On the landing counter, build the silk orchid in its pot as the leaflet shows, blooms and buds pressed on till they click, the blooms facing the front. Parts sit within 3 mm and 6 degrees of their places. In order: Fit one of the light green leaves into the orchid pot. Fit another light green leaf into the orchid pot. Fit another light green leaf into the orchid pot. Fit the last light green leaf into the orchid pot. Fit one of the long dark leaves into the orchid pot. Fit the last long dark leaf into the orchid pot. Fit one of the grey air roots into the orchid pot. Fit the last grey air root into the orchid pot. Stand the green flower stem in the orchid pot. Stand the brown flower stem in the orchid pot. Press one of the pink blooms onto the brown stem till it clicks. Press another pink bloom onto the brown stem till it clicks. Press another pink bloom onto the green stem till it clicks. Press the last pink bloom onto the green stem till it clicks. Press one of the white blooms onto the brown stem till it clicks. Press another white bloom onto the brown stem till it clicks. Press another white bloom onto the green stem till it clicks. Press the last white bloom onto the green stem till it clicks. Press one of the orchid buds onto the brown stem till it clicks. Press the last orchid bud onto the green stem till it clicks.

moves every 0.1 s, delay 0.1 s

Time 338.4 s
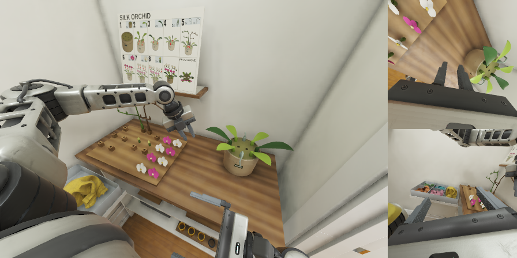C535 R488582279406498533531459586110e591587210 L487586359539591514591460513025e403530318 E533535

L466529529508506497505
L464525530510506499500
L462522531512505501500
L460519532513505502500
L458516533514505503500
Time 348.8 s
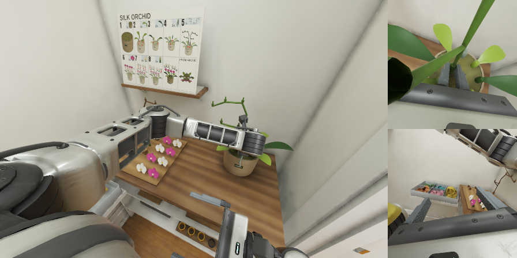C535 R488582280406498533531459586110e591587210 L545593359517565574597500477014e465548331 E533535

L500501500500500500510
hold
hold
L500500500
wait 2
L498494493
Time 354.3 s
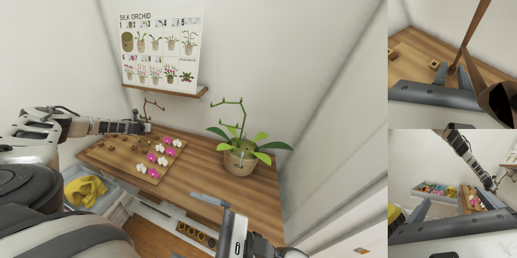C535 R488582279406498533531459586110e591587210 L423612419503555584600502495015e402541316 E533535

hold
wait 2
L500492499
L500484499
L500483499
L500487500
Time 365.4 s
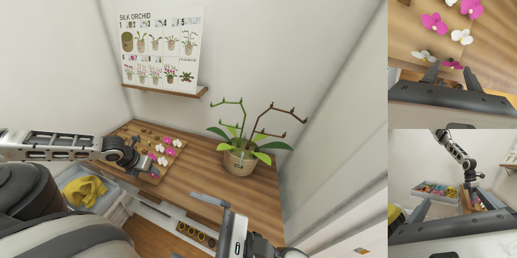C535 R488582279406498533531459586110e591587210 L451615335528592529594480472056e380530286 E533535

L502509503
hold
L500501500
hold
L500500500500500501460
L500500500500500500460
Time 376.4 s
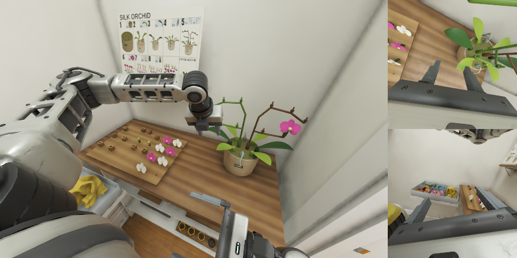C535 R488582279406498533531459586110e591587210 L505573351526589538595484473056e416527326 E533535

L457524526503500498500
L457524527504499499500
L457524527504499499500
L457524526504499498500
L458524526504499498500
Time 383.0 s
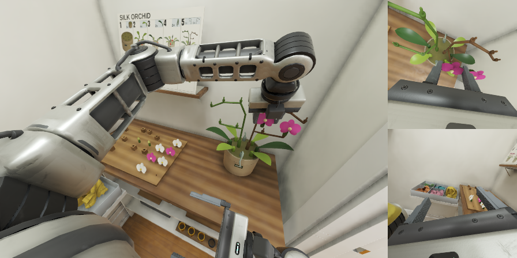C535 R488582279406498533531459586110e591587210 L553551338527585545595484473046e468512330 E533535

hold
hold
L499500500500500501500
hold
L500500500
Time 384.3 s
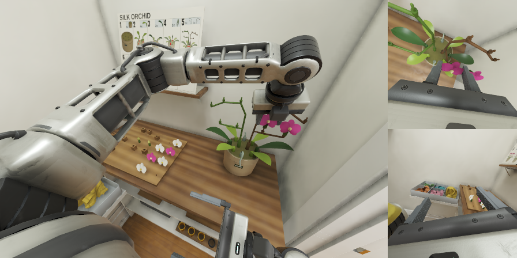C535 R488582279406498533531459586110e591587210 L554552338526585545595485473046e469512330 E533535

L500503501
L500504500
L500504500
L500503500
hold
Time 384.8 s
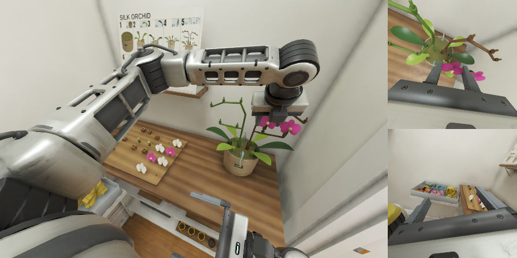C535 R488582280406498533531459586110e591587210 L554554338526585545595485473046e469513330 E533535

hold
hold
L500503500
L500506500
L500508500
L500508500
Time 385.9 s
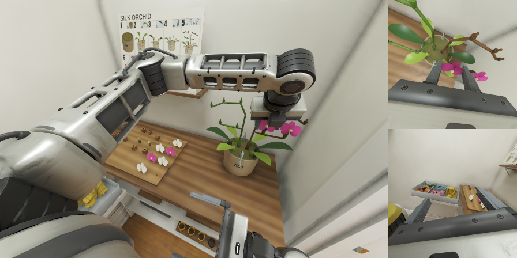C534 R488582280406498533531458585110e591587210 L554556337527584546595484473046e470514331 E533535

L500501504
L500498504
L500497502
hold
hold
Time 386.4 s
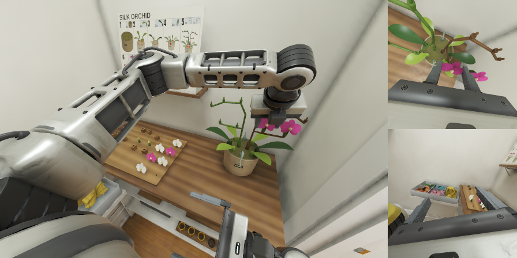C535 R488582279406498533531459586110e591587210 L554555338527585545595484473046e469514330 E533535

hold
L500499501
hold
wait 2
L499503500
L499505500
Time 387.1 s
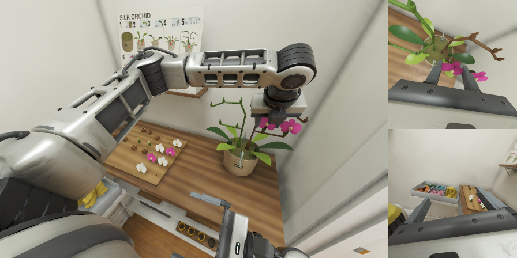C535 R488582280406498533531459586110e591587210 L554555338527585545595484473046e469514330 E533535

L499505500
hold
L500502501
L500500501500500501510
L500500501500500501507
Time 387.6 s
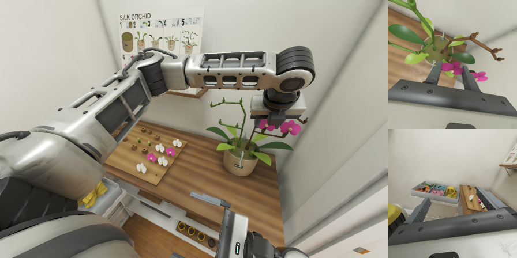C535 R488582280406498533531459586110e591587210 L554555338527585545595484473046e469514330 E533535

hold
hold
hold
hold
L497492496e499491498
L495485492
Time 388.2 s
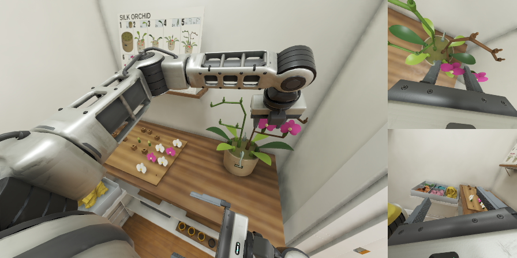C535 R488582279406498533531459586110e591587210 L554555338526585545595485473053e469513330 E533535

L493484491
L490489493
L480498497501500501500
L470507500502501502500
L461515504502502503500
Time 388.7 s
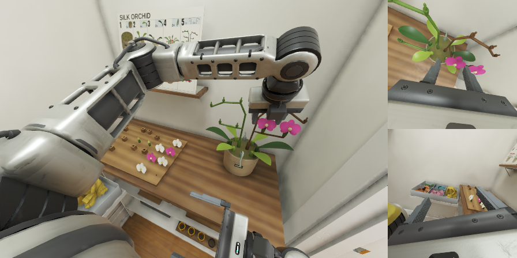C535 R488582280406498533531459586110e591587210 L546550335526585546595486472053e462511331 E533535

L455521507503503504500
L454525510503504505500
L455525511503503504500e456511501
L456526513503503504500
L456526514503503504503
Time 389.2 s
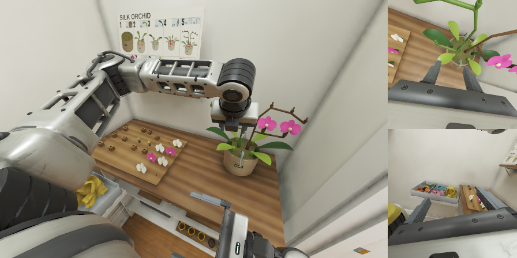C535 R488582279406498533531459586110e591587210 L522562339523584550594494466053e438518332 E533535

L456527515503503505500
L458527516503503505500
L459527517503503504500
L459528518503503504500
L459529517503503504500e463512480
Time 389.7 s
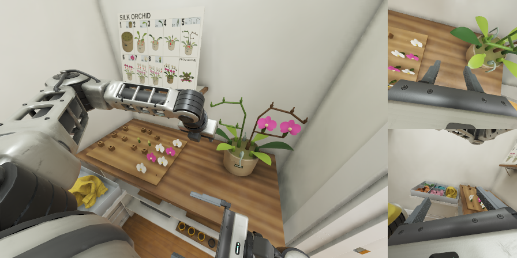C535 R488582279406498533531459586110e591587210 L501575347520583553592503461056e419525327 E533535

L460530516503503504500e466510478
L460531515503503504500e468509477
L460532515503503505500
L462533515503503505500
L464533515503503504500
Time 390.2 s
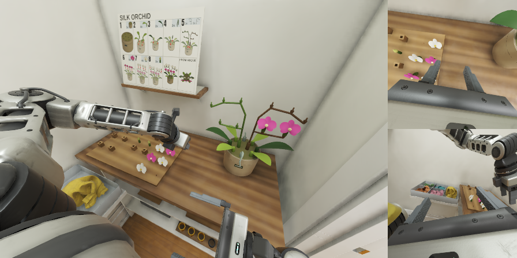C535 R488582280406498533531459586110e591587210 L479592355517581556589512456056e400532315 E533535

L469530513503503503500
L475526511502502503500
L484519509
L492512507
L497506503
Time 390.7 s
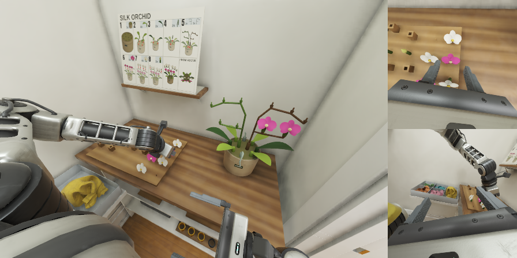C535 R488582279406498533531459586110e591587210 L464608362515580559586519453056e394534309 E533535

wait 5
L500500500
hold
hold
L501507506501500500500
L503515511501501501500
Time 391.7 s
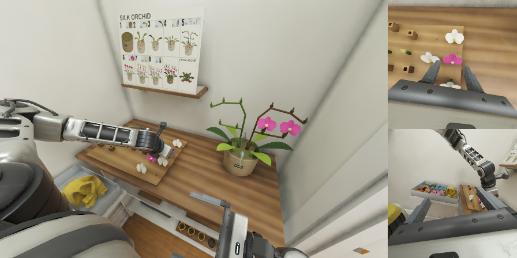C535 R488582279406498533531459586110e591587210 L463609363514580559586519453056e394534309 E533535

L504519513
L504517513
L502512510
L501507506
L501504502
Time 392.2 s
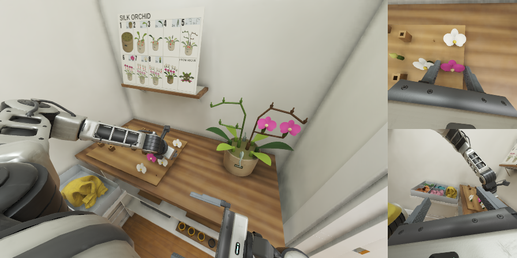C535 R488582279406498533531459586110e591587210 L465617369514579559585521452056e399536314 E533535

hold
hold
L499500500500500500460
L499500500500500500460
L500500500500500500460
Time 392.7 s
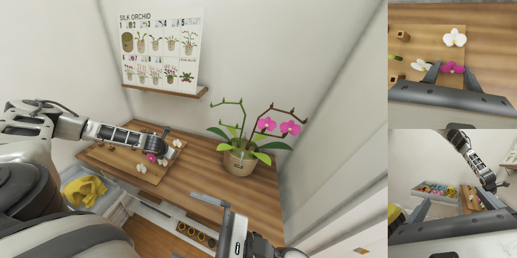C535 R488582280406498533531459586110e591587210 L465618370514579559585520452046e400536315 E533535

L500500500500500500490
L500500500500500500490
L500500500500500500490
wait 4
L500492499
L502482499
L508473496
L514468494499500500500
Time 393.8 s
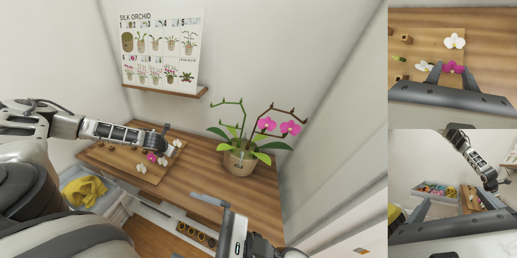C535 R488582280406498533531459586110e591587210 L466611369515579559585520452046e398535314 E533535

L521463490498500500500
L527462485498500500500e508491509
L531463481498500500500e514491514
L532464480e519491515
L533465480498500501500e522488517
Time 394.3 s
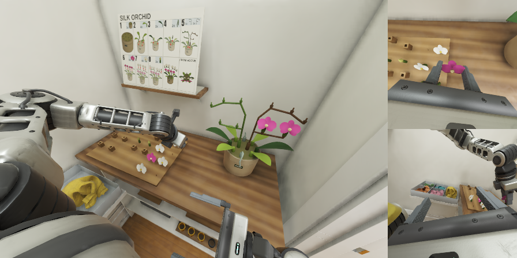C535 R488582280406498533531459586110e591587210 L481591360515581557585519451046e403531318 E533535

L533465480
L533465481498500500500
L534465482498500500500
L535465484
L536465485499500500500
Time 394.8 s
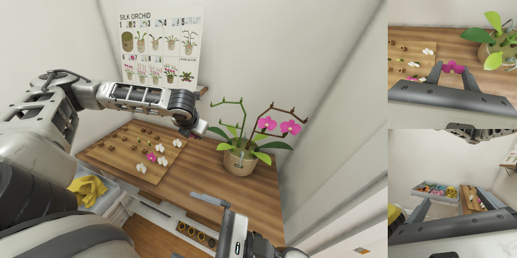C535 R488582279406498533531459586110e591587210 L499571350514583555585518451046e420522328 E533535

L538467488498500500500
L540468491498500500500e542478508
L542471494498500500500e544478505
L543474497
L540480500499501500500
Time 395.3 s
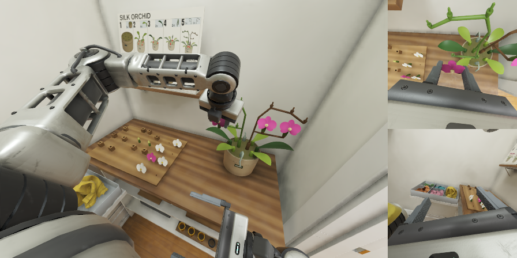C535 R488582280406498533531459586110e591587210 L519556346513585552585517451046e439513332 E533535

L534486502499501500500
L523493503
L513498502
L506500501
hold
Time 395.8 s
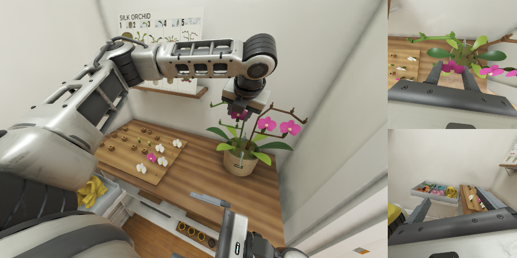C535 R488582280406498533531459586110e591587210 L533551347513585551585516450046e454510331 E533535

hold
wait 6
L500502499501499501500
L500504499502499501500
L500503499
hold
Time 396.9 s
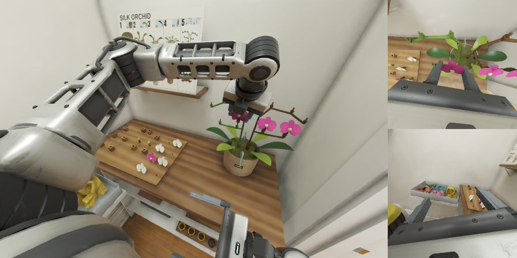C535 R488582280406498533531459586110e591587210 L533552347513584552585518451046e455510331 E533535

L500501500
L500503500
L500504500
L500505500
hold
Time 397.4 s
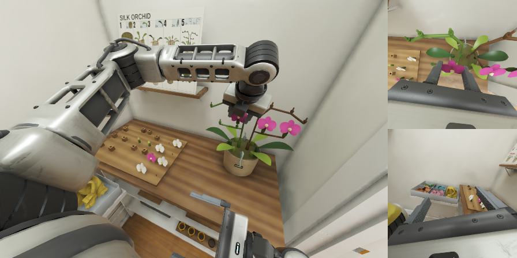C535 R488582279406498533531459586110e591587210 L533554347512584553585518451046e455511332 E533535

hold
hold
L500503500
L500506500
L500508500
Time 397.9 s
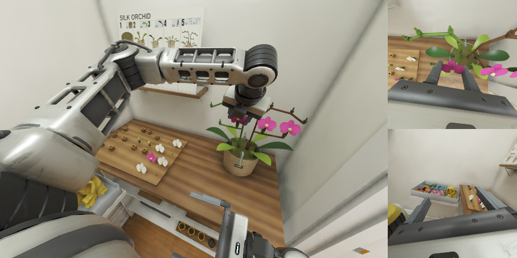C535 R488582280406498533531459586110e591587210 L533555347513584553585518451046e455511332 E533535

L500508499
L500511499500500501500
L500513500
hold
hold
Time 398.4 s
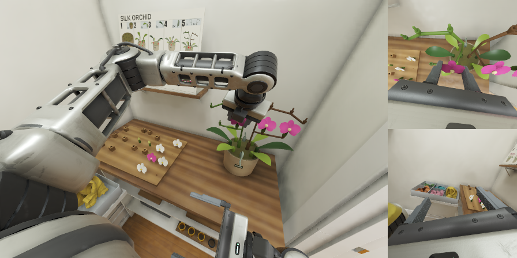C534 R488582280406498533531458585110e591587210 L533556346512583555585519452046e456512333 E533535

L501506503
L501501504e499497499
L501499504e500497499
L501498502e500497499
L501498501
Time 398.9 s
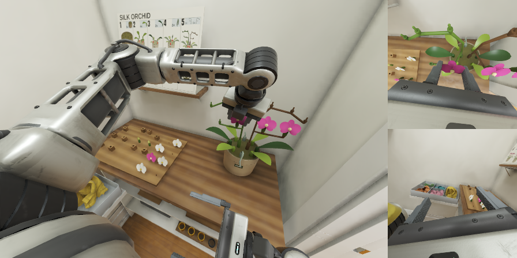C535 R488582279406498533531459586110e591587210 L533555346512584553585519451046e455510332 E533535

hold
L500498500
hold
hold
hold
L500503500
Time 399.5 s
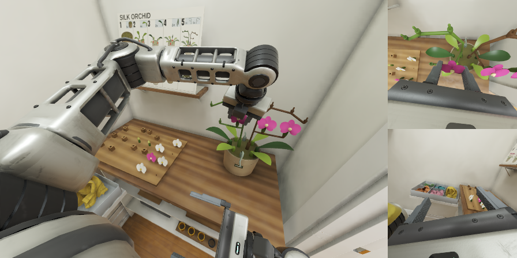C535 R488582279406498533531459586110e591587210 L533555347512584553585519451046e456510331 E533535

L500506500
L500505500
hold
L500502501
L500501501499500500510
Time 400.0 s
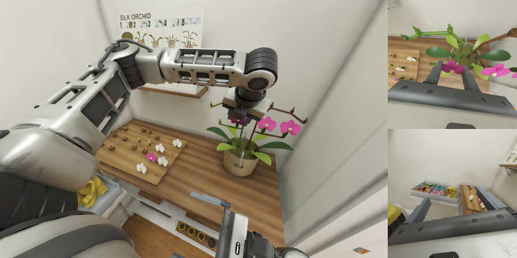C535 R488582280406498533531458586110e591587210 L533555347512584553585519451046e456510332 E533535

L500500501499500500507
hold
hold
hold
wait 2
L499492495
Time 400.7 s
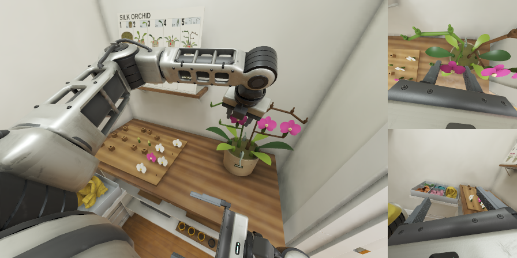C535 R488582279406498533531459586110e591587210 L533555347512584553585518451053e455510332 E533535

L498485490
L497484492
L495488497
L486493500
L474497500
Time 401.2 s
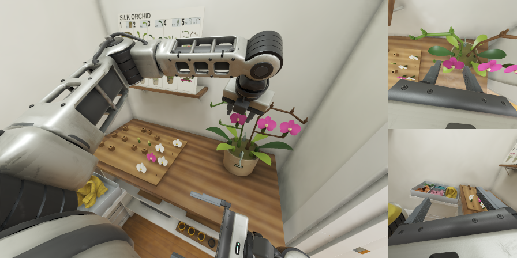C535 R488582280406498533531459586110e591587210 L531549344512584553585518451053e452508331 E533535

L460503499
L451511499e452508498
L449519500
L451525502
L454531505500499501500
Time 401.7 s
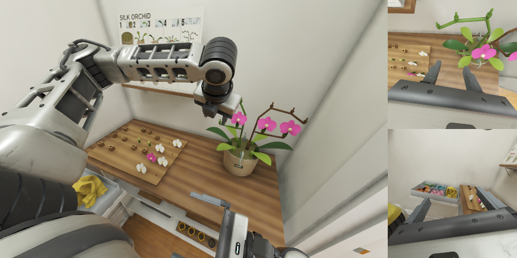C535 R488582279406498533531459586110e591587210 L510553344512584553585518451053e433512330 E533535

L456533508500499501503
L458536510
L459537510
L460537510
L460537509
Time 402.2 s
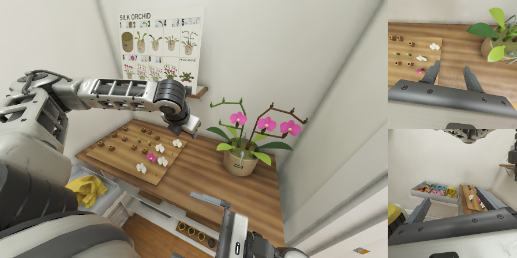C535 R488582279406498533531459586110e591587210 L484574348511584553585519452056e403527318 E533535

L458536508
L456534506
L454531503
L453528500e471506455
L453527499e477506456
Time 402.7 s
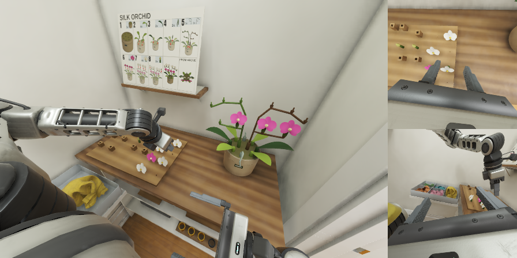C535 R488582279406498533531459586110e591587210 L460592351511584553585519452056e385533296 E533535

L457527500500499501500e482503463
L468525502
L479524505
L490520506500500500500
L498514506
